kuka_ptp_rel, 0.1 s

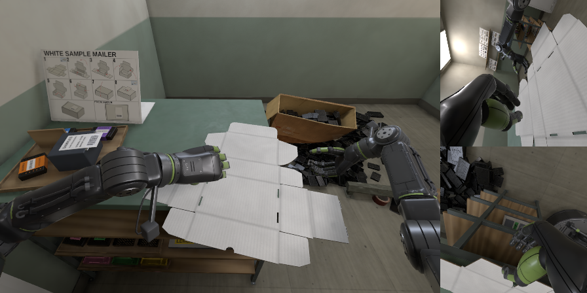R joints 49 34 -13 49 70 -91 101, 610 -329 854, 36 90 -25, -10 -24 -97, 39, tips 15 20 124, 21 74 125, 4 74 125, -12 74 121, -28 76 110. L joints 54 44 -56 134 48 -56 -14, 425 26 980, 62 -16 -76, -3 97 -24, 8, tips 15 -36 125, 21 -58 125, 4 -58 125, -12 -59 122, -28 -61 109. Torso joints 383. Base. Head 1 42. Camera 106 1 1359, 74 2 -67, 2 -100 0

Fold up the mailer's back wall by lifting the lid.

R: PTP_REL {A1 0.86, A2 -0.55, A3 -0.23, A4 -1.41, A5 -0.36, A6 0.34, A7 -0.48}
L: PTP_REL {A1 0.02, A2 -0.06, A3 -0.01, A4 0.10, A5 -0.10, A6 -0.12, A7 0.10}
